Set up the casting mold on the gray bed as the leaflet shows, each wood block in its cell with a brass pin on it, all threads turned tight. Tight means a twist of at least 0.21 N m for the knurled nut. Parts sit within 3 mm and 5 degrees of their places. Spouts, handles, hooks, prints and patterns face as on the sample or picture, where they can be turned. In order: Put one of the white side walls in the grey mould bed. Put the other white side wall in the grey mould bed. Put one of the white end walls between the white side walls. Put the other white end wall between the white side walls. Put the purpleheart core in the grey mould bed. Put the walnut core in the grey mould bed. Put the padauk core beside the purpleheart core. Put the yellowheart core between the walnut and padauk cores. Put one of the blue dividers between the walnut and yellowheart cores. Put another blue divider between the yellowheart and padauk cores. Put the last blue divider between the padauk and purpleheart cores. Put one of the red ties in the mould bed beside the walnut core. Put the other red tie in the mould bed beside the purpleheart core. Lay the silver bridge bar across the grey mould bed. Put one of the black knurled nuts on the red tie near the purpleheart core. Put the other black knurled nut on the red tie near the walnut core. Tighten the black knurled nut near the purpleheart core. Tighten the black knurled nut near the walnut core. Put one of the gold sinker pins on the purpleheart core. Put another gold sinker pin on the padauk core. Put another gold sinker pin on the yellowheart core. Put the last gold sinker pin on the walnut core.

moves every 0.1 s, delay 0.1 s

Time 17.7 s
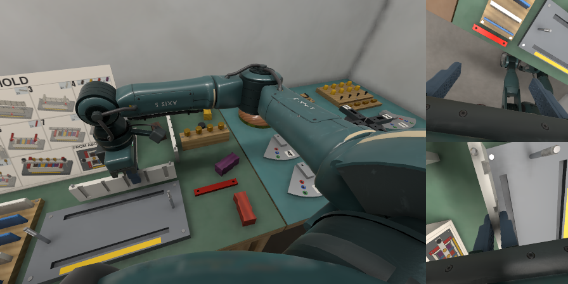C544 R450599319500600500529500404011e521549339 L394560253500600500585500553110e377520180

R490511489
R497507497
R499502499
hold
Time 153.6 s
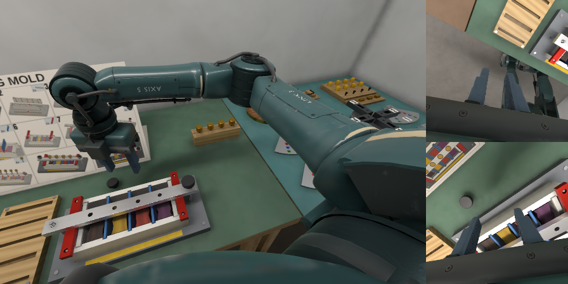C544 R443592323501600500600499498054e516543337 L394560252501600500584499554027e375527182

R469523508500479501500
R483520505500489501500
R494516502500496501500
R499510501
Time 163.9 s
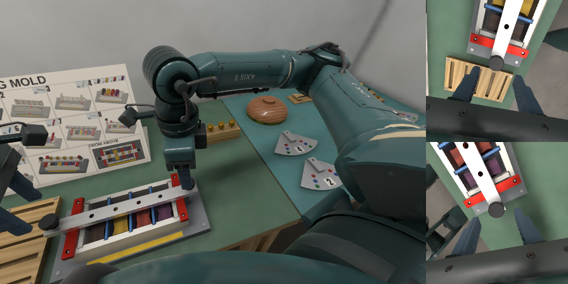C544 R486582311500600499490501600054e553540343 L419580289499600500537500407054e384502227

hold
L500500500500500500500
hold
R500501500500500500484 L500501500500500500484
R500506500 L500505500500498500500
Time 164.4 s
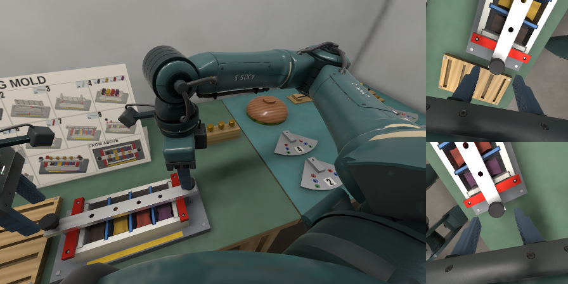C544 R486582311500600499490501600054e553540343 L420582289499600500545500411054e385502228

R500512500 L500512500500496500500
R501518499500499500500 L500518500500494500500
R501522499 L501522500500493499500
R500519499 L501520500500493499500
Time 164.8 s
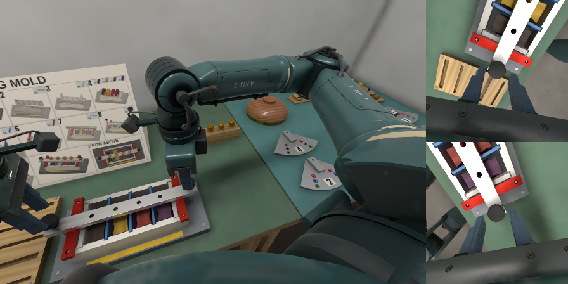C544 R486587311500600499490501599038e553542343 L420587289499600500550500414038e384504229

R500514499 L500515501500495500500e502502507
R500508499501499500500 L500508501
R500503500501501500462 L500502500500501500462
R500500501500511500500 L500500500500510500500
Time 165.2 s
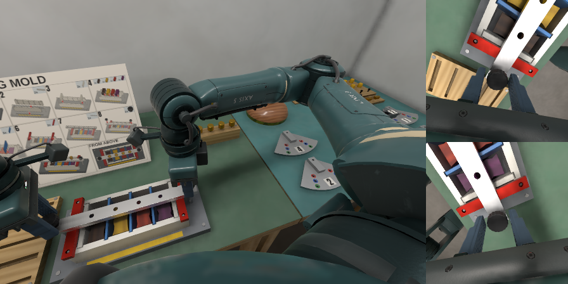C544 R486593311500600499489501599038e554546342 L420593290500600500556500417038e385505232

R500500500500523500500 L500500500500522500500
R500500500500537500500 L500500500500537500500
R500500500500547500500 L500500500500547500500
R500500500500552500500 L500500500500552500500
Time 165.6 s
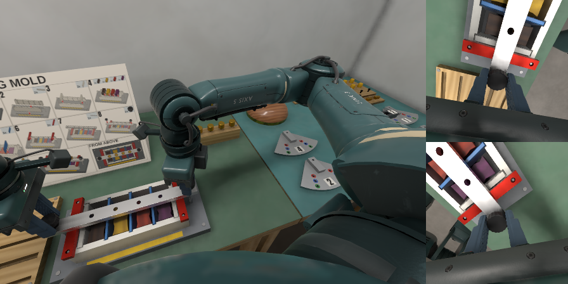C544 R486594311500600500521500598028e553546342 L420594290500600499528500404028e384507232

R500500500500553500500e501498500 L500500500500553499500e496507499
R500500500500552500500 L500500500500552499500
R500500500500553501500 L500500500500553500500
R500500500500553501500 L500500500501553500500
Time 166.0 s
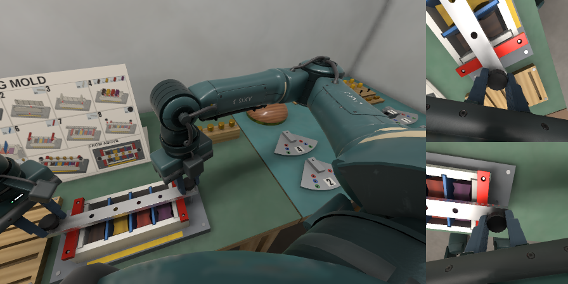C544 R486594311500600500584500555027e553546342 L420594290500600499452499412027e382511231

R500500500500552500500 L500499499500553499500e497506498
R500500500500553500500 L500499499500553499500
R500499500500553501500e502497500 L500499499500552499500
R500499500500553500500 L500499499500553499500
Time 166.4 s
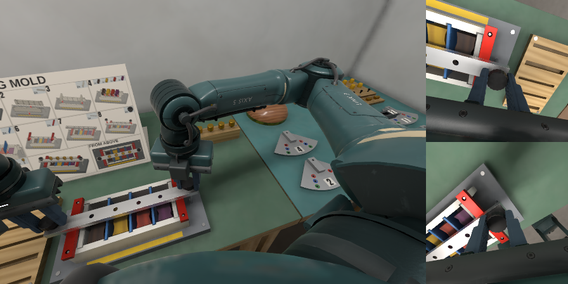C544 R486594311500600499598500480027e553547342 L420594290499600499404499472027e380514231

R500499500500553500500 L500499499500553499500e497505498
R500499500501553500500 L499499499500553499500
R500499500501553500500 L499499499500553499500
R500499500500552500500 L499499499500552499500e498505498
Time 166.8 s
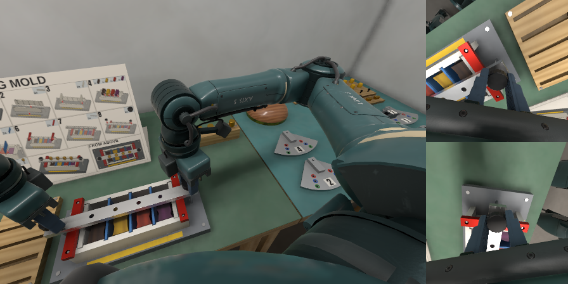C544 R486594311500600499554500416027e554546342 L420594290499600500413499549027e379517231

R500499500500553500500 L499499499499553499500
R500499500501554500500 L499499499499553500500
R500499500501553500500 L499499500499553500500e498504499
R500499500500553500500 L499499500499553500500
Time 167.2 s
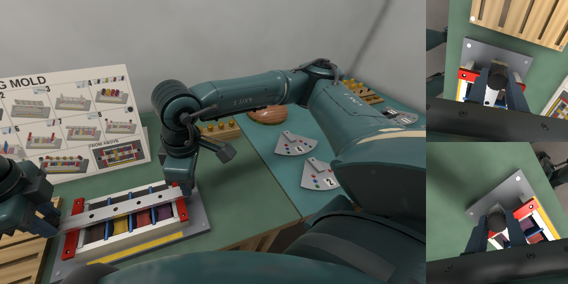C544 R486594311500600499479499402027e554547342 L420594290499600500472499596027e378520230

R500499500500553500500 L499499500499553500500
R500499500501553500500e499497500 L498499500499553500500e499502499
R500499500500553500500 L498499500499553500500
R500499500500552500500 L499499500500552500500
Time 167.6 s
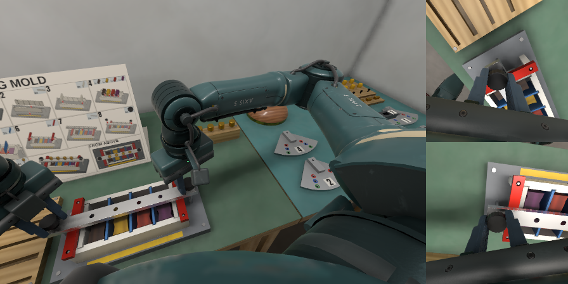C544 R486594311499600499421499438027e554547342 L420594290500600500540500591027e377522230

R500499500500552500500 L499499501500552500500
R500499500500553500500 L499499501500552501500e500501501
R500499500500551500500 L499499501500551500500
R500499500500542500500 L499499501500542500500
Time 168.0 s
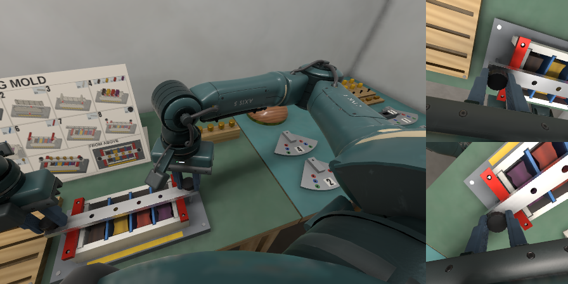C544 R486594311499600500402500522027e554548342 L420594289500600500596500527027e377524230

R500499500500530500500e499497500 L499499501501530500500
R500499500500516500500 L499499501501516500500
R500499500500506500500
hold
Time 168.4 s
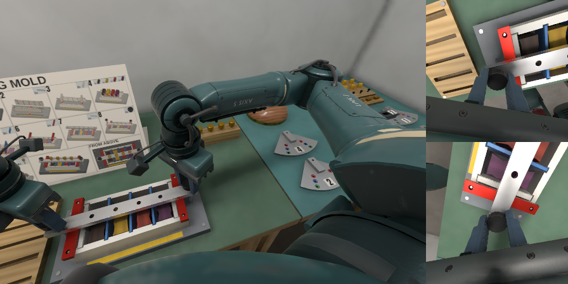C544 R486594311500600500422500562027e553548342 L420594289500600500598500482027e377525230

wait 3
R500498500
hold
hold
R500498500500488500511 L500499501500488500510
R500498500500475500500 L500499501500475500500
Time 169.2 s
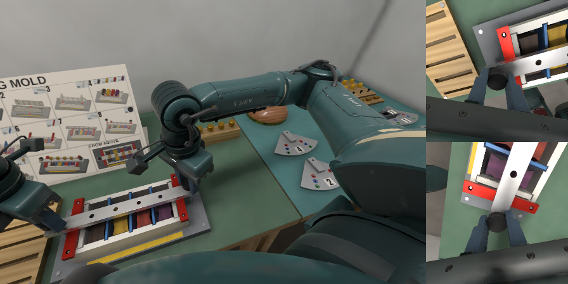C544 R486594311500600500422500562027e554548342 L420594289500600500598500482027e377525230

R500499500500461500500 L500499501500461500500e501495500
R500500500500450499500 L500500500500450500500
R500500500500445499500 L500500500500445500500e501494499
R500500499500445500500 L500500500500444500500
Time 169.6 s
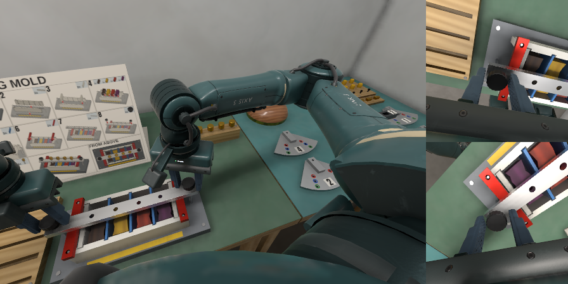C544 R486593311500600500400500505038e553547342 L420594290500600500591500543037e377523230

R500500499500444500500 L500500500500444501500
R500500500500444500500 L500500500500444501500e502494501
R500500500500444500500 L500500500500444500500
R501500500500444500500 L500499499500444500500
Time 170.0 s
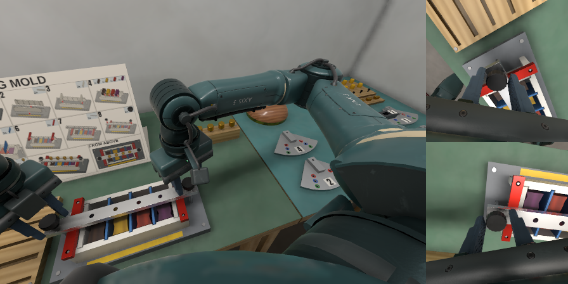C544 R486593311500600500429500429038e553547342 L420594290499600500529500596037e378521230

R500500500500445500500e501497500 L500500500500445500500e502494501
R500500500500444500500 L500500500500444500500
R500500500500445500500 L500500500500445500500
R500500500500445500500 L500500500500445500500e502493500
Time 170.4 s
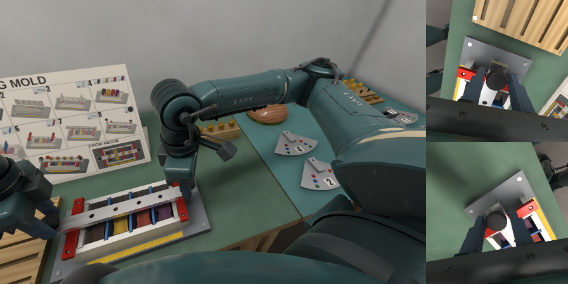C544 R486593311500600500494500400038e553547342 L420594290499600500458500591037e378519230

R500500500500444500500 L500500500500444500500
R500500500500444500500 L500500500500444501500
R500500500500444500500 L500500500500444501500
R500500500500444500500 L500500500500445500500e503492501
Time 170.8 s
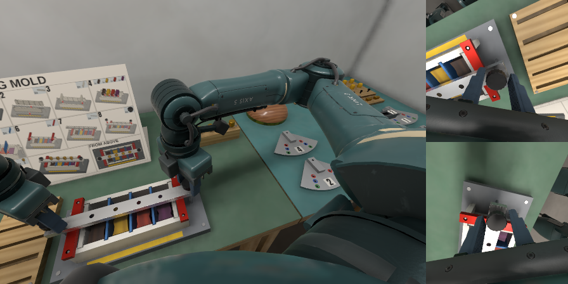C544 R486594311499600500570500428038e554547342 L420594290499600500405499530037e379517231

R500500500500444499500 L500500500500444500500
R500500500500444499500 L500499500500444500500
R500500500500444500500 L500500500500444500500e504492501
R500500500500445500500 L500500500500445500500
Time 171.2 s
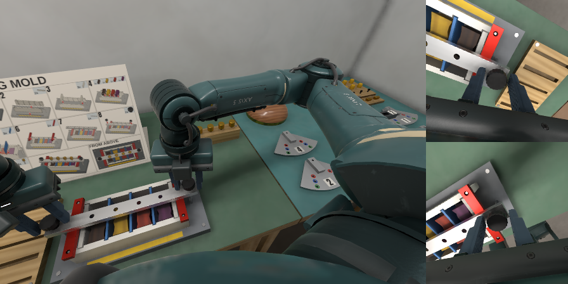C544 R486594311500600500600500504038e553547342 L420594290499600500414499449037e380514231

R500500500500445500500e499497500 L501500500500444500500
R500500500500444500500 L500500500500444500500
R500500500500444500500 L500500500499445500500
R500500500500447500500 L500500499499447500500e506490502
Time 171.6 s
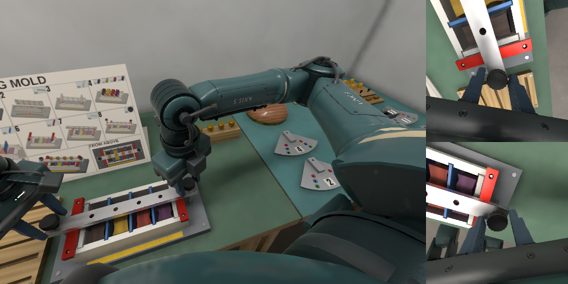C544 R486594311500600500565500576038e554546342 L420594290500600500479500402037e382510231

R500500500500456500500 L500500500500455500500
R500500500500470500462 L500500500500470500463
R500500500500494500500 L500500500500495500500
R500500500500518500500 L500500500500518500500
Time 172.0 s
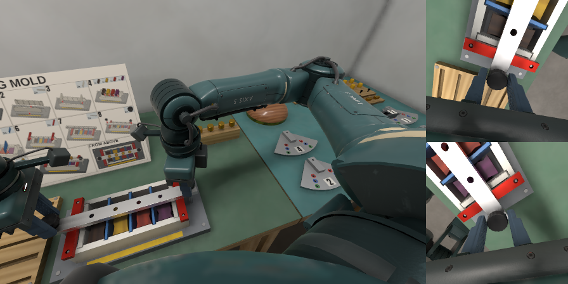C544 R486593311500600500506500600034e554546342 L420594290500600500542500409032e384507232

R500500500500538500500e500498500 L500500500500538500500
R500500500500550500500 L500500500500550500500
R500500500500555500500 L500500500500555500500
R500500500500556500500 L500500500500555500500
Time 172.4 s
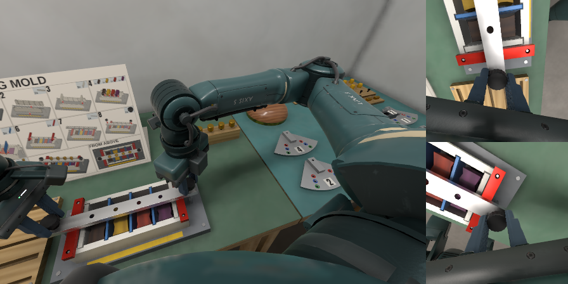C544 R486594311500600500551500586027e554546342 L420594290500600499495499400027e382510232

R500500500500556500500 L500500500500556500500e497506499
R500500500500555500500e500498500 L500500500500556500500
R500500500500555500500 L500499500500556500500
R500500500500557500500 L500499499500556499500
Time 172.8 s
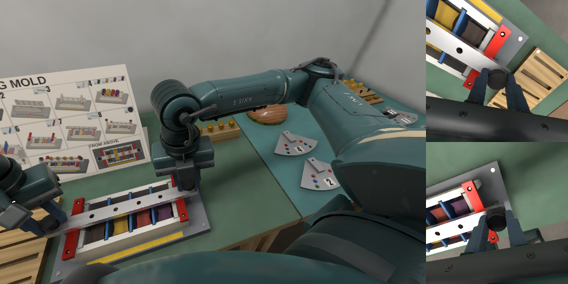C544 R486594311500600500598500521027e553547342 L420594290499600499423499436027e381513231

R500499500500557500500 L500499499500556499500
R500499500500556500500 L500499499500556499500e498506498
R500499500500555500500e500498500 L500499499500555499500
R500499500500556500500 L499499499500556499500
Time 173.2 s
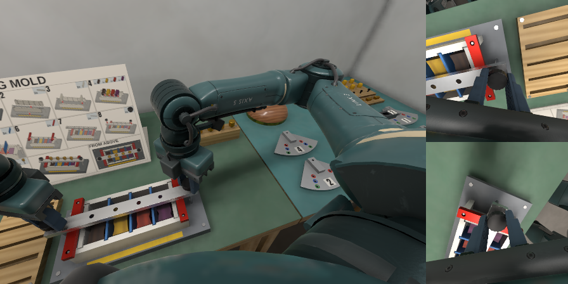C544 R486594311500600499574500433027e553547342 L420594290499600500403499524027e379516231

R500499500500556500500 L499499499500556499500
R500499500500556500500 L499499499500556499500e498505498
R500499500500556500500 L499499500499555499500
R500499500500556500500 L499499500499555500500
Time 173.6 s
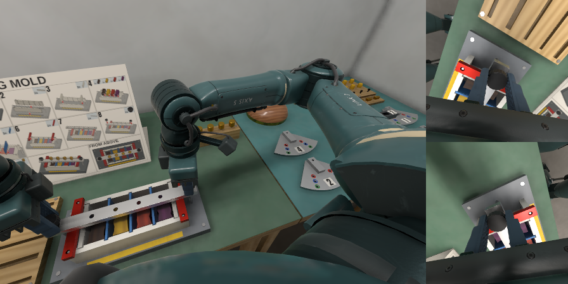C544 R486594311500600499511499401027e554547342 L420594290499600500444499583027e378519230

R500499500500556500500e500499500 L499499500499556500500
R500499500500556500500 L499499500499556500500
R500499500500556500500 L499499500499556500500e499502499
R500499500500556500500 L499499500500556500500
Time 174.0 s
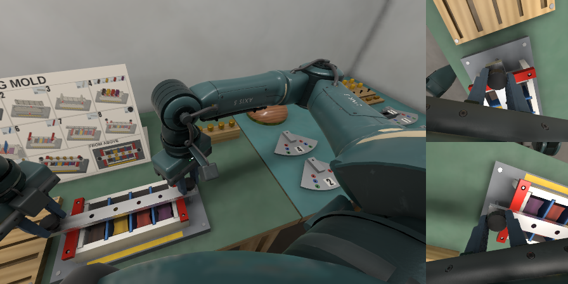C544 R486594311500600499434499425027e554547342 L420594290499600500523500597027e377522230

R500499500500556500500e499498500 L499499500500556500500
R500499500500555500500 L499499500500556500500
R500499500500555500500 L499499501500555500500e499502500
R500499500500554500500 L499499501500553500500
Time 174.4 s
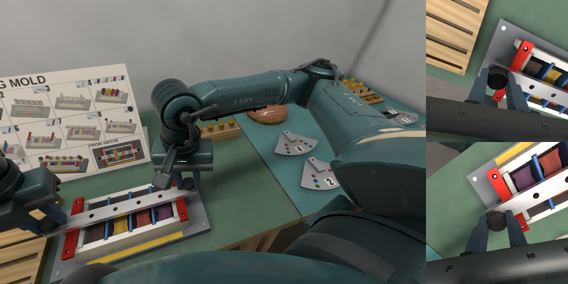C544 R486594311500600500400500508027e554547342 L420594289500600500592500539027e377523229

R500499500500545500500 L499499501500544500500
R500499500500533500500 L499499501500533500500
R500499500500517500500 L499499501500518500500
R500499500500506500500
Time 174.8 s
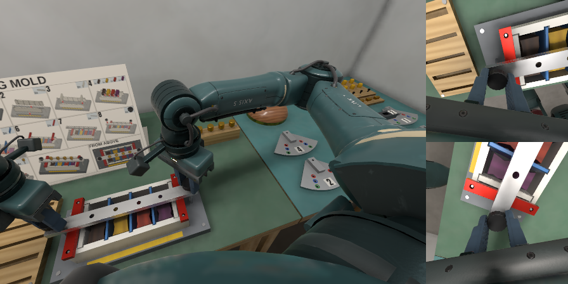C544 R486594311500600500422500562027e554548342 L420594289500600500598500482027e377525230

hold
hold
R500499500500488500511 L500499501501488500510
R500499500500475500500 L500499501501475500500e501494499
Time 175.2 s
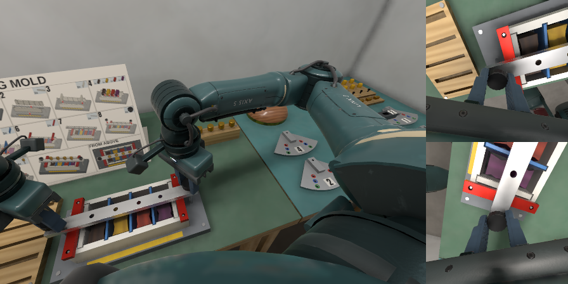C544 R486594311500600500422500563027e553548342 L420594289500600500598500482027e376525230

R500499500500461500500 L500499501500460500500
R500500500500450500500 L500500500499450500500
R500500500500445500500e500497500 L500500500500445500500
R500500500500444500500 L500500499500444500500
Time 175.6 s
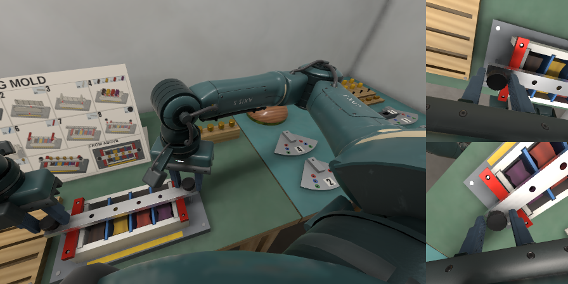C544 R486594311500600500400500504038e554548342 L420594290500600500590500543037e377523230

R500500500500445500500 L500500499500445500500e502493500
R500500500500444500500 L500500500500444500500
R500500500500444500500 L500499500500444500500
R500500499500444500500 L500500500500444500500
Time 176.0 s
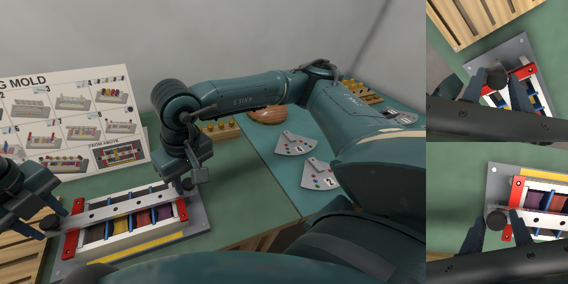C544 R486594311500600500422499437038e554547342 L420594290499600500539500592037e378521230

R500500499500444500500 L500500500500444500500e502494501
R500500500500444500500 L500500500500444500500
R500500500500444500500e502496501 L500500500500444500500
R500500500500445500500 L500500500499445500500
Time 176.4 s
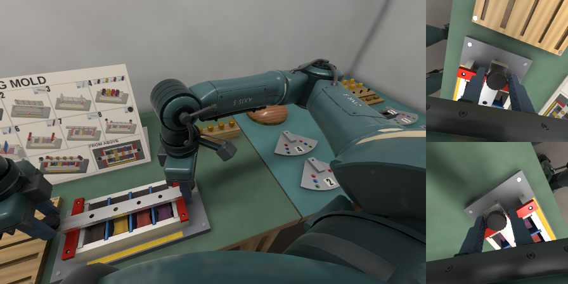C544 R486594311500600500505500400038e553547342 L420594290499600500448500586037e378519230

R500500500500445500500 L500500500499445500500e503492502
R500500500500444500500 L500500500500444500500
R500500500500444500500 L500499500500444501500
R500500500500445500500 L500500499500445501500
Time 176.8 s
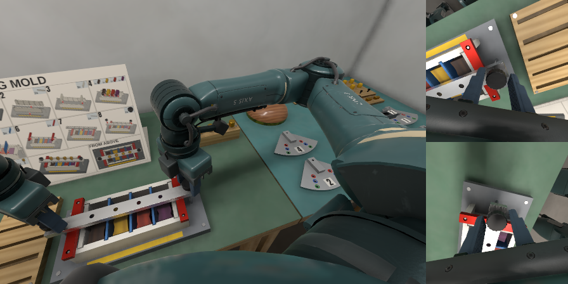C544 R486594311500600500577500436038e553546342 L420594290500600500402500519037e379517230

R500500500500445500500 L500500500500445500500e504492501
R500500500500444500500 L501500500500445500500
R500499500500444500500 L500500500500444500500
R500499500500444500500 L500500500500444500500
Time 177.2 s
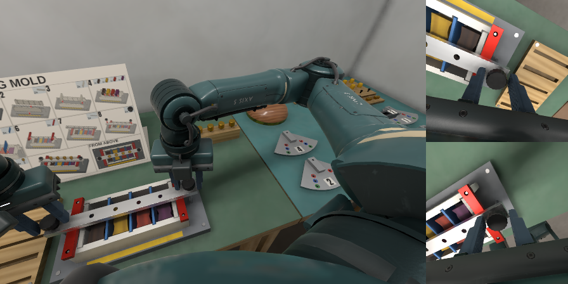C544 R486593311500600500599500514038e553546342 L420594290500600499419499441037e380513231

R500500500500445500500 L500500500500444500500e505490502
R500501500500444499500 L500500500500444500500
R500501500500444499500 L500500500500444500500
R500500500500446500500e500496500 L500500500499446500500
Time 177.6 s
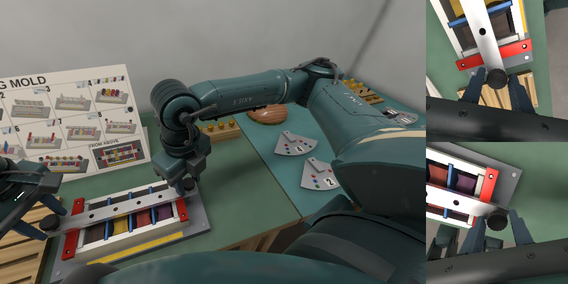C544 R486594311500600500556500583038e553547342 L420594290500600500490500401037e382510231

R500499500500456500500 L500499500499456500500
R500500500500470500462 L500500500500470501463
R500500500500494500500 L500500500500494500500
R500500500500518500500 L500500500500518500500
